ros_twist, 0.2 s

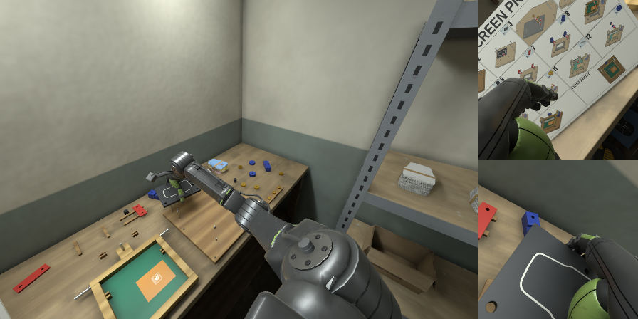R 631 -387 898, 1 1 -100, 96 -28 1, 96, tips 16 -23 116, 21 120 115, 4 120 117, -13 119 114, -28 113 96. L 330 353 971, -1 0 -100, -91 42 0, 96, tips 15 12 123, 21 -106 124, 4 -106 125, -13 -107 122, -28 -104 102. Base. Head -54 31. Camera 74 -80 1418, 50 -69 -53, -81 -58 0

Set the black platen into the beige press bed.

right_twist: {linear: {x: 0.000, y: 0.007, z: 0.003}, angular: {x: 0.00, y: 0.00, z: 0.00}}
right_gripper: {position: 0.096}
right_thumb: {thumb_x: 0.000, thumb_y: 0.000, thumb_z: 0.000}
right_index: {index_x: 0.000, index_y: 0.000, index_z: 0.000}
right_middle: {middle_x: 0.000, middle_y: 0.000, middle_z: 0.000}
right_ring: {ring_x: 0.000, ring_y: 0.000, ring_z: 0.000}
right_little: {little_x: 0.000, little_y: 0.000, little_z: 0.000}
left_twist: {linear: {x: 0.000, y: 0.007, z: -0.003}, angular: {x: 0.00, y: 0.00, z: 0.00}}
left_gripper: {position: 0.096}
left_thumb: {thumb_x: 0.000, thumb_y: 0.000, thumb_z: 0.000}
left_index: {index_x: 0.000, index_y: 0.000, index_z: 0.000}
left_middle: {middle_x: 0.000, middle_y: 0.000, middle_z: 0.000}
left_ring: {ring_x: 0.000, ring_y: 0.000, ring_z: 0.000}
left_little: {little_x: 0.000, little_y: 0.000, little_z: 0.000}
cmd_vel: {linear: {x: -0.066, y: -0.130}, angular: {z: -0.32}}
head: {pan: 0.00, tilt: 0.00}
